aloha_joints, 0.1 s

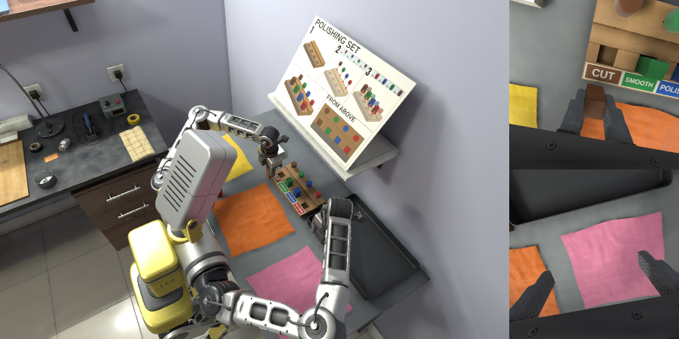R joints 132 48 -109 101 -61 98 -130, 408 -225 968, 0 0 -100, 0 -100 0, 110. L joints 105 45 -96 102 -82 90 -124, 456 192 854, 6 0 -100, 0 -100 0, 23. Torso joints 237. Base. Camera 11 -500 1881, 30 55 -78, 88 -48 -1
[1.838, 0.790, -1.683, 1.775, -1.423, 1.573, -2.160, 0.21, 2.305, 0.841, -1.909, 1.764, -1.064, 1.705, -2.266, 1.00, 0.237, 0.000, 0.000, 0.000]

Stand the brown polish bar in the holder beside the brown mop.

[1.816, 0.720, -1.679, 1.641, -1.437, 1.569, -2.223, 0.19, 2.305, 0.841, -1.908, 1.763, -1.064, 1.705, -2.266, 1.00, 0.237, 0.000, 0.000, 0.000]
